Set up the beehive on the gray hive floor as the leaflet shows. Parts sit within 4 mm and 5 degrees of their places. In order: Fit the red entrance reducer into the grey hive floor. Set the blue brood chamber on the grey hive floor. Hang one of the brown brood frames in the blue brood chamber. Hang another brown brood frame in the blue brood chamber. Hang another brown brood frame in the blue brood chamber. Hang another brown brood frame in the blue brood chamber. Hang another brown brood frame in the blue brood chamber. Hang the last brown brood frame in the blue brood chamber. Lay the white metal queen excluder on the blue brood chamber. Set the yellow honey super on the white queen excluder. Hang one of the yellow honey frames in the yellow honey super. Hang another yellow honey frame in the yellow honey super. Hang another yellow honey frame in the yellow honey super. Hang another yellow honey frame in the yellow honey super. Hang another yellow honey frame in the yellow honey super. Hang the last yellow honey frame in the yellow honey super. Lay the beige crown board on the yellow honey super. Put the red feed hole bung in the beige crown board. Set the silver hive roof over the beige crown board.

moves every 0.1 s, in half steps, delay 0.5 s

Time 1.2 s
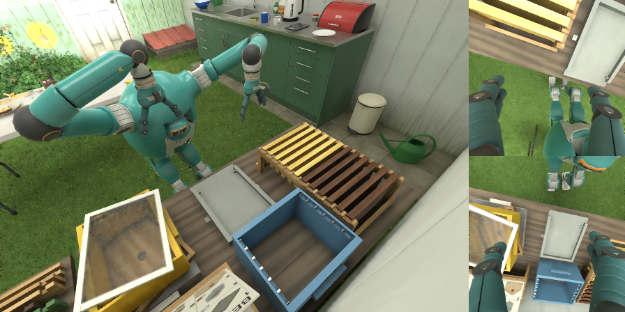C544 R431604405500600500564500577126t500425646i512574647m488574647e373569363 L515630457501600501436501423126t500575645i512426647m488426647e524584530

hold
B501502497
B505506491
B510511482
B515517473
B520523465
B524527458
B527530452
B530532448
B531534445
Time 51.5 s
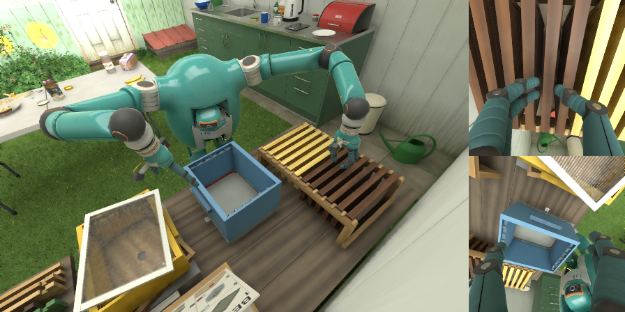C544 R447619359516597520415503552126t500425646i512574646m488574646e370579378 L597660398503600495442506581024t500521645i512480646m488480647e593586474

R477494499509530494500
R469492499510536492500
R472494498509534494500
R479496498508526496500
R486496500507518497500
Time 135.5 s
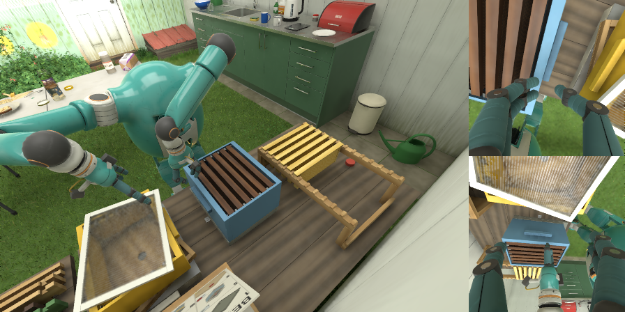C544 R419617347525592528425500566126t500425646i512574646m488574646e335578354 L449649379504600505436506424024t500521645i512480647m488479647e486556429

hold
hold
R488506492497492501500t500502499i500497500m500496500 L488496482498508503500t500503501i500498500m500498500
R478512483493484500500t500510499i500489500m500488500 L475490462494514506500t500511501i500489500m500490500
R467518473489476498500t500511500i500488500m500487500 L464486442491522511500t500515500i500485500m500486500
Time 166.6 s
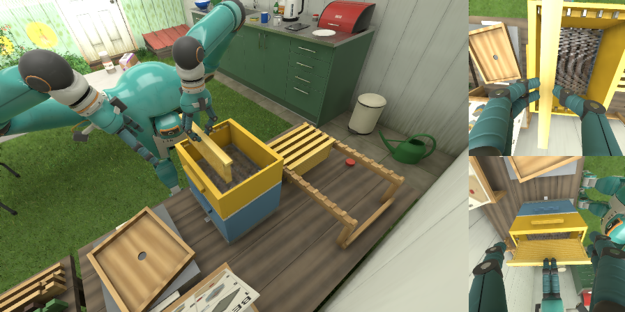C544 R436586358531593522443500582126t500425646i512574646m488574647e350559356 L471602382496600497581505558016t500516644i512484646m488483646e498539453

L500538500
L500520500
hold
L500500500
hold
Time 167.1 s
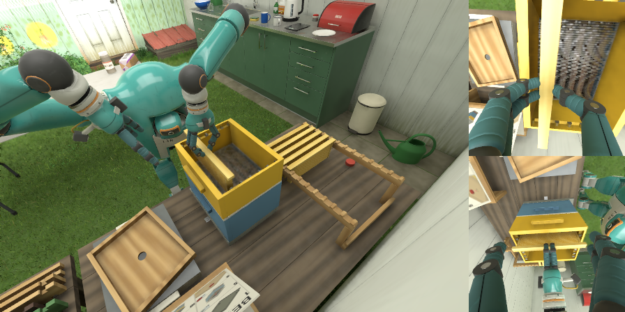C544 R437586358531593522443500582126t500425646i512574646m488574647e350559356 L471620382497600496581505558016t500516644i512484646m488483646e501543450

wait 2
L498506499
L497516501
L497520501502500501500
L500518500t500478490i500519493m500519492
L500512500t500492497i500507498m500507498
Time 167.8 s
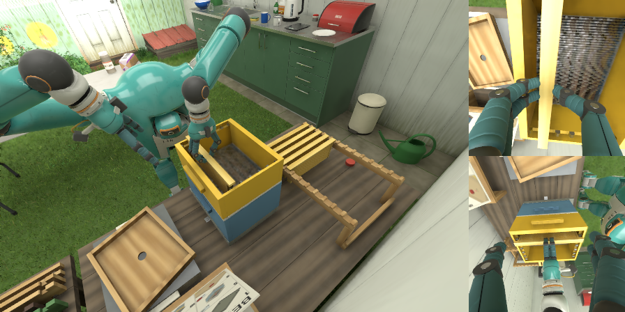C544 R436586358531593522443500582126t500425646i512574646m488574647e350559356 L471624382497600496581505558016t500516644i512484646m488483646e501544449

Lt500501500i500499500m500499500
Lt500502500i500498500m500498500
Lt500502500i500497500m500497500
Lt500503500i500497500m500497500
Lm500497500
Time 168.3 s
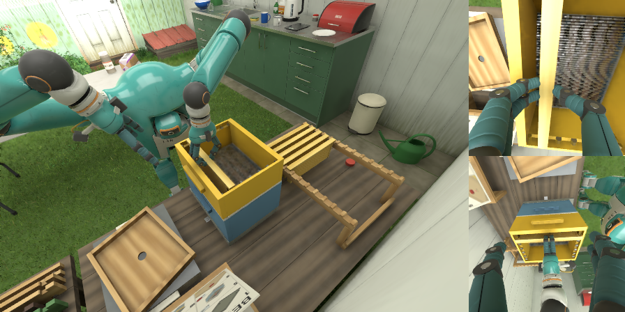C544 R437586358531593522443500582126t500425646i512574646m488574647e350559356 L471629382496600496581505558016t500517645i512483646m488483646e502546448

Lt500503500i500498500
Li500498500m500498500
Lt500502500i500498500
L500498500499500502500t500502500
L502496501491500513500
L505496503481500525500m500499500
L507496504477500530500
L503496502480500530500i500499500
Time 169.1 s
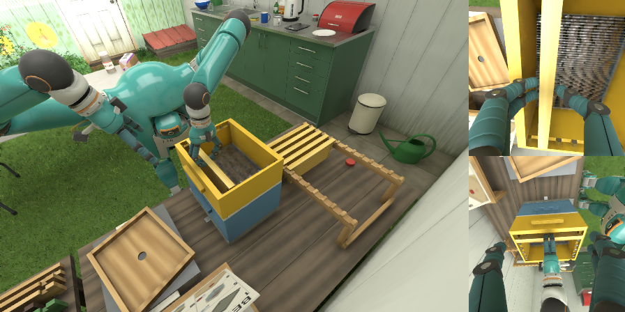C544 R436586358531593522443500582126t500425646i512574646m488574647e350559356 L470628382496600496581505558028t500523645i512478646m488478646e502546448

L498496499484500523500
L493498496489500517500
L488498492
L485500490
L483500489
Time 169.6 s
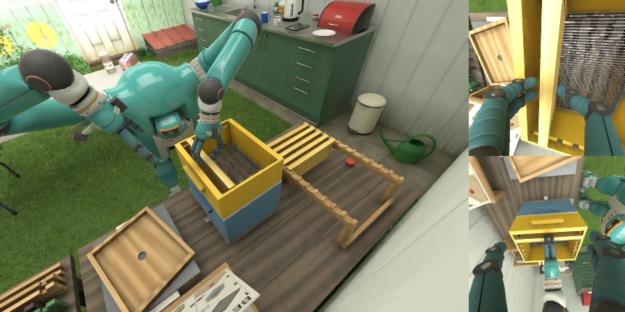C544 R437586358531593522443500582126t500425646i512574646m488574647e350559356 L471627382476595481577530556030t500524645i512477646m488477646e514549457

L486498488t500500501
L494490494503500495500
L502478501506500492500
L504476505507500490500
L502478504507500490500
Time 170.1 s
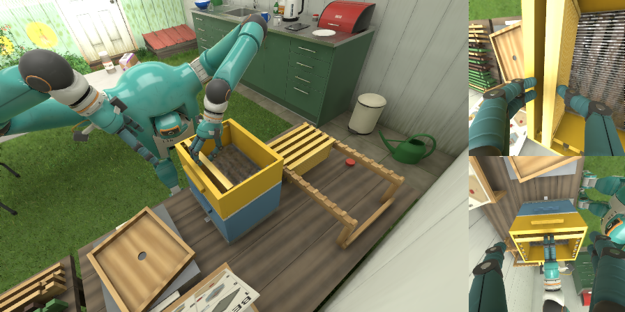C544 R436586358531593522443500582126t500425646i512574646m488574647e350559356 L468627380469592477575538554031t500525645i512476646m488477646e516551458

L502486501504500493500
L502494501502500497500
hold
hold
hold
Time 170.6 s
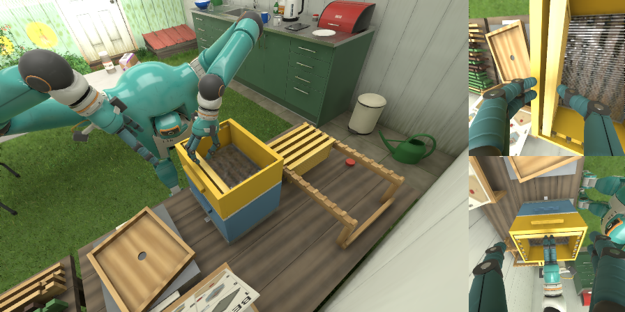C544 R436586358531593521443500582126t500425646i512574646m488574647e350559356 L467622380476595481577531555031t500525646i512476646m488477646e512548456

L524498507501508498500t500498499m500499500
L553496514501518498500t500494499i500503500m500502500
L579492522501526498500t500499499i500502500
L594492529501534496500t500494498i500504499m500504499e538520537
L600490531501536496500t500502500i500500501m500501500
L600490531501536496500t500502501
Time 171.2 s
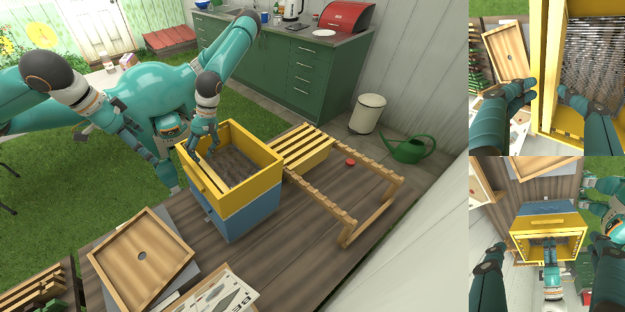C544 R436586358531593522443500582126t500425646i512574646m488574647e350559356 L468621380477596482578529555031t500525646i512476646m488477646e512548457

L599490528501536496500i500499501m500499501
L601492529502536494500
L601492529502536494500
L601492529502536494500
L598498530502536494500
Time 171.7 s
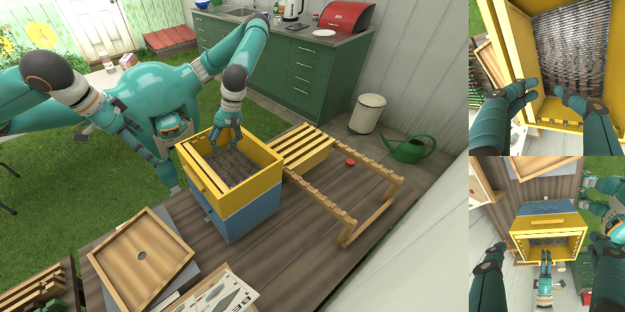C544 R436586358531593522443500582126t500425646i512574646m488574647e350560356 L491619387476596490591526532025t500521645i512479646m488479646e522554466

L595506530501536496500e509512508
L591516532501538496500e512518508
L589524533499538494500e512520511
L583538534499536494500e517528511
L580550534499536494500e518532509
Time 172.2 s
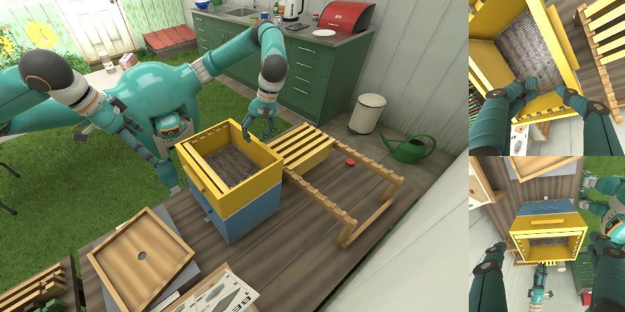C544 R436586358531593521443500582126t500425646i512574646m488574647e350560356 L518617396478598499598522500028t500523646i512478647m488478647e528560471

L576556534497536493500e517530514
L574566537497536493500e517532514
L572566536496536495500e516530513
L572568536498536496500
L573566534496536495500
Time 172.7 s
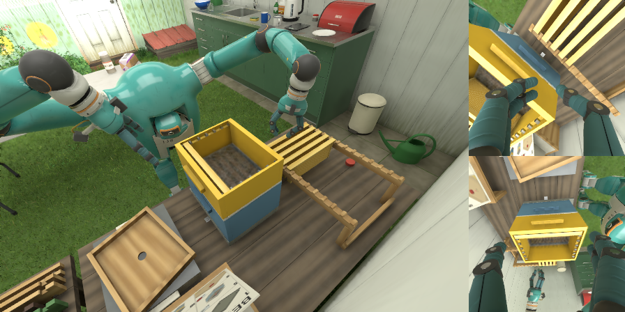C544 R436585358531593521443500582126t500425646i512574646m488574647e350559356 L542624405482598505593519468028t500523646i512478647m488478647e531566474

L571572538499536494500
L569566534497534493500
L564562531498532496500
L545554523498524496500
L524546511499514497500
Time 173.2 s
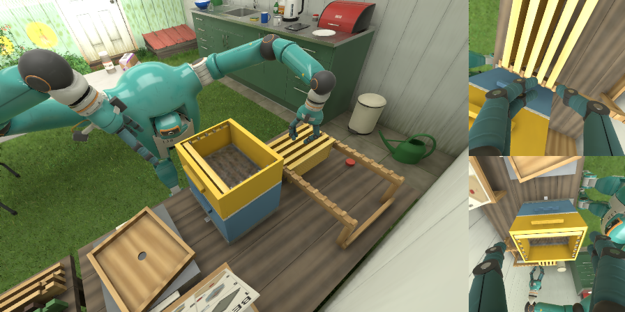C544 R436585358531593521443500582126t500425646i512574646m488574647e350559356 L562641415488599508577514438028t500523646i512478647m488478647e536576476

L509528504
hold
hold
L499500502
hold
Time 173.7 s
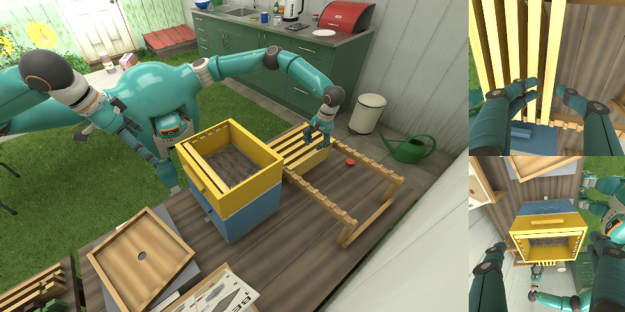C544 R437586358531593521443500582126t500425646i512574646m488574647e350560356 L578658423493599509558511420028t500523646i512478647m488478647e538585476

hold
L501512498498500499500
L499524497
L498530499
L500526500
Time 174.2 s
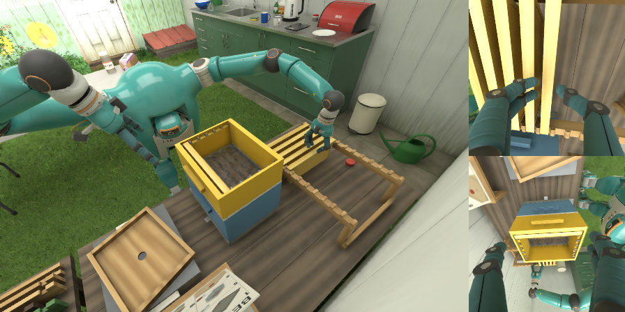C544 R436586358531593521443500582126t500425646i512574646m488574647e350560356 L579660424494599509557511419028t500523646i512478647m488478647e538586476

L499518502
L498510503
L500514500
L504520493t500495500i500505500m500504500
L503516495499500502500i500505500m500504500
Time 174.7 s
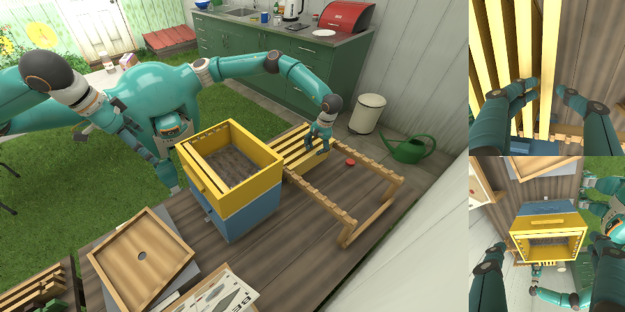C544 R437586358531593522443500582126t500425646i512574646m488574647e350560356 L579665424494599509557510419028t500523646i512478647m488478647e538588476

L501508503t500495500i500499500m500499500
Lt500499500i500501500m500499500
Lt500488495i500509497m500508497
L501494503t500476488i500518493m500518493
L501486503t500468482i500525489m500524490
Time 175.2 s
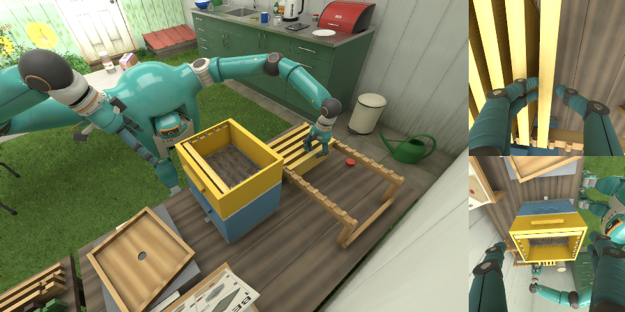C544 R436586358531593522443500582126t500425646i512574646m488574647e350560356 L579669423494599509557510419023t500521646i512481647m488481646e538590474

L500476500m500523490
L498474499i500525489m500524490
L498482499
hold
hold
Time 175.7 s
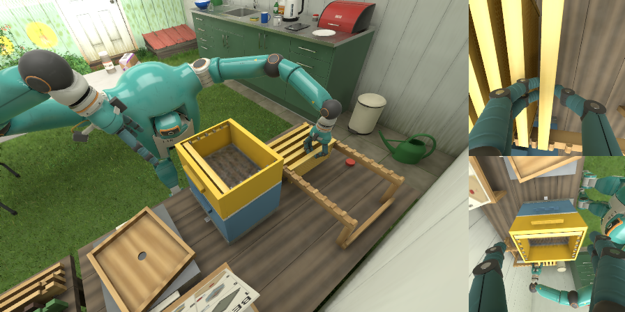C544 R437586358531593522443500582126t500425646i512574646m488574647e350560356 L579669423494599508557510419016t500517645i512484646m488484645e538590475

hold
hold
hold
hold
hold
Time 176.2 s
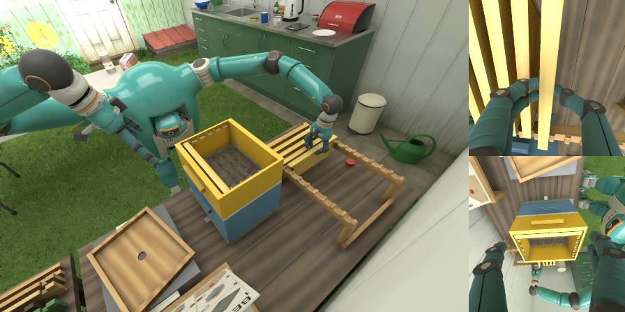C544 R436586358531593522443500582126t500425646i512574646m488574647e350560356 L579665423494599508557510419016t500517644i512484646m488484646e538588476

L500476500
L500450500
L500420500e494460506
L497404501e492452502
L491398499500492500500
L482404495500484500500
L468422493502476501500
L458436491502468501500
L453446491500464500500
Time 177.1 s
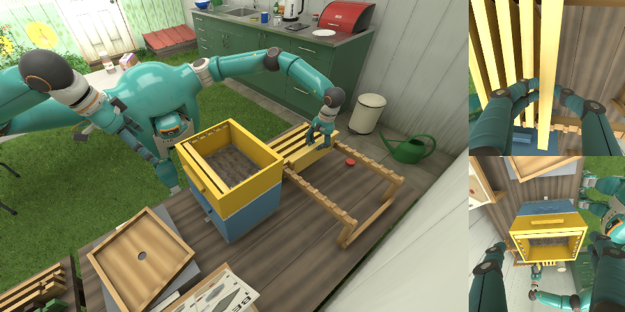C544 R437586358531593522443500582126t500425646i512574646m488574647e350560356 L579652423494600508557510419016t500517644i512484646m488484646e537580477

L455450489500462500500
L455450489501462503500
L453450488501462503500
L452450489499464502500
L453450491500464500500
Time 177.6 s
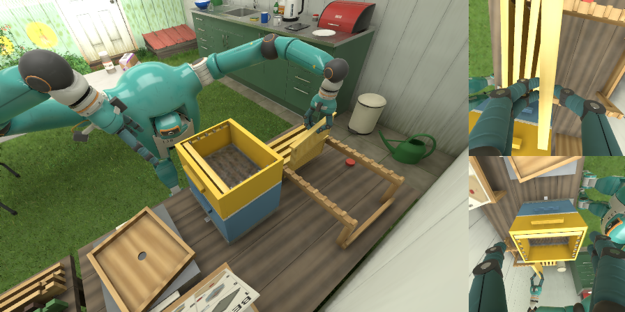C544 R437586358531593522443500582126t500425646i512574646m488574647e350560356 L571631421493600507573510433016t500517644i512484646m488484646e535571481

L455450492500462500500
L455452489501462503500
L455454489501464503500
L459456489500468500500
L467462492500472500500e486474503
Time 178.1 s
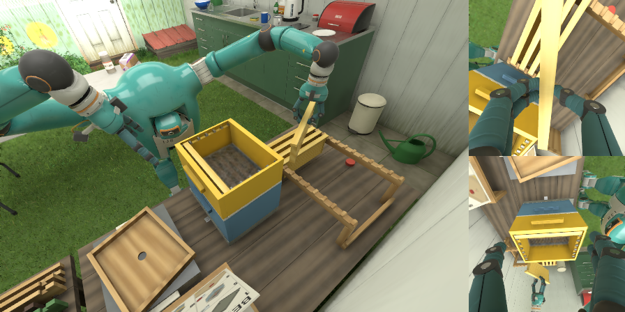C544 R437586358531593522443500582126t500425646i512574646m488574647e350560356 L559617418491600503592510461016t500517644i512484646m488484646e533564484

L473470494499478502500e489480502
L470474494499478502500
L462474492501474503500
L453474488502468501500
L444480487500464500500
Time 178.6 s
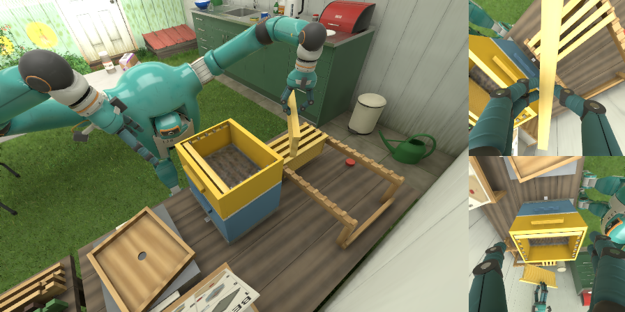C544 R437586358531593522443500582126t500425646i512574646m488574647e350560356 L547605415490600500599510493016t500517644i512484646m488484646e530558485

L438486485500464500500
L435492485499464502500
L433496484499462502500
L431498485500464500500
L420496480502468501500e480474487
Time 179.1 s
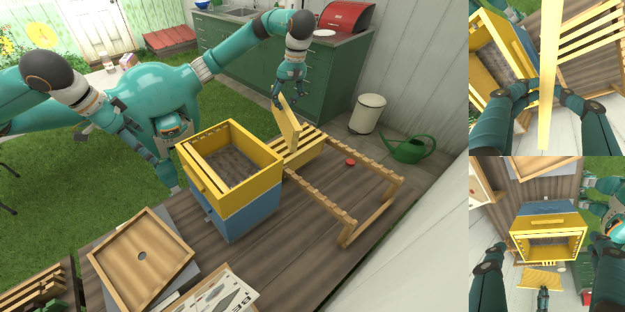C544 R437586358531593522443500582126t500425646i512574646m488574647e350560356 L537598413490599497598510519016t500517644i512484646m488484646e527554486

L409496478501474503500e476470482
L417498480499484502500
L436504484
L459516489
L479524496t500471484i500525488m500524489
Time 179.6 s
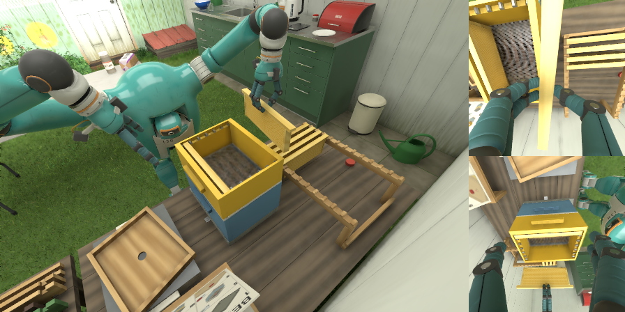C544 R437586358531593522443500582126t500425646i512574646m488574647e350560356 L519597408492599494586510550016t500517644i512484646m488484646e524549485

L494518498
L498508499
hold
hold
hold
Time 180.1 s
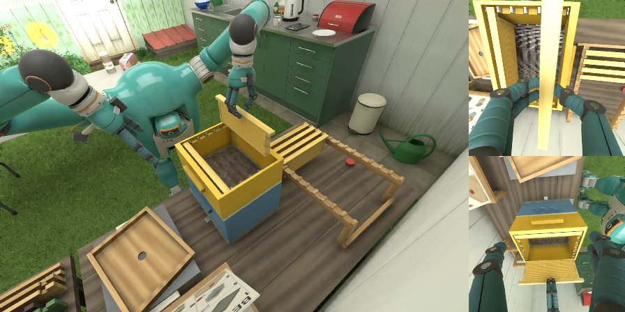C544 R436586358531593522443500582126t500425646i512574646m488574647e350560356 L501598403492599493581510558016t500517644i512484646m488484646e520545481

L503516499
L504534498501500498500
L504554498
L503566499
L502574501
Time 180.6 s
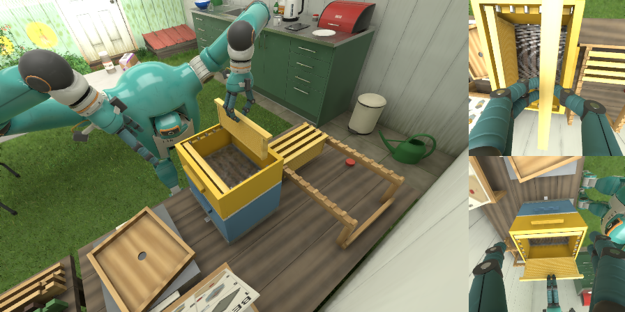C544 R436586358531593522443500582126t500425646i512574646m488574647e350559356 L501600403492599492581511558016t500517645i512484646m488484646e521546480

L500570500
L500556500e506512492
L500538500e502506494
L500518500
L500506500
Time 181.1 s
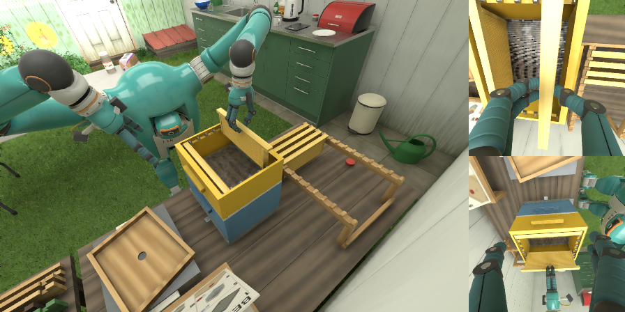C544 R436586358531593522443500582126t500425646i512574646m488574647e350559356 L501615403493600493581510558016t500517645i512484646m488484646e524550479

hold
hold
hold
L499508502
L499518502499500502500
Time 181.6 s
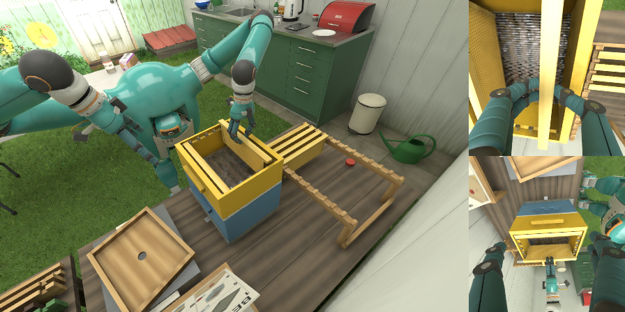C544 R436586358531593522443500582126t500425646i512574646m488574647e350560356 L501624403493599493581510558016t500517645i512484646m488484646e525552478

L501522503
L502520501t500477489i500519492m500519492
L500512500t500492497i500507498m500507498
Lt500501500i500499500m500499500
Lt500502500i500498500m500498500
Lt500502500i500497500m500497500
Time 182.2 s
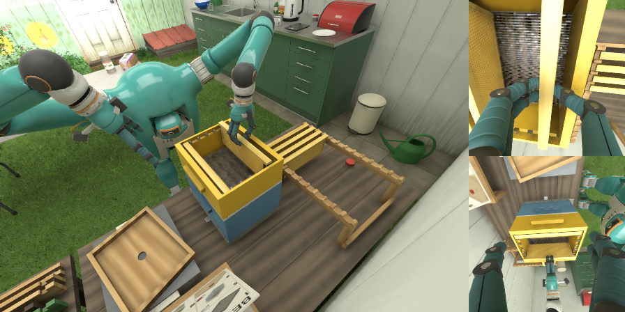C544 R436586358531593522443500582126t500425646i512574646m488574647e350560356 L501628403492599493581511558016t500517645i512484646m488484646e525553478

Lt500503500i500496500m500496500
Lt500503500
Li500497500
Lt500502500i500498500m500498500
Lt500502500i500498500
L500500500501498498500
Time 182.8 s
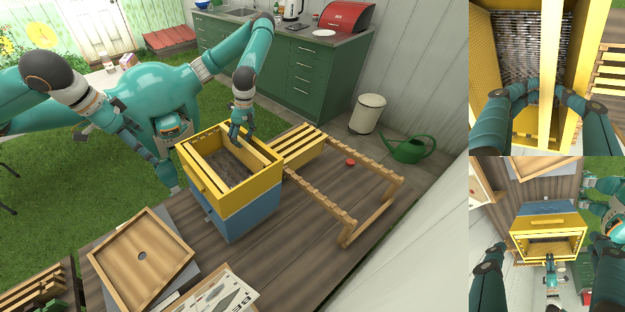C544 R436586358531593522443500582126t500425646i512574646m488574647e350560356 L501629403492599492581511558022t500520645i512481646m488481646e526554477

L498498499511498488500
L497496498518500476500
L495494497521500468500t500501501
L497496498521500468500m500499500
L500496500523500470500
L503498502523500470500
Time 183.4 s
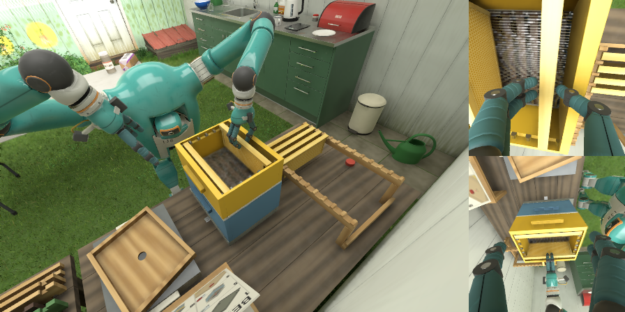C544 R437586358531593522443500582126t500425646i512574646m488574647e350560356 L501629403494600494581509558029t500523645i512477647m488477646e524553475

L507498504518500473500
L512498508513500480500e469486474
L515498510507500490500e485492490
L512498511
L506490506496500507500
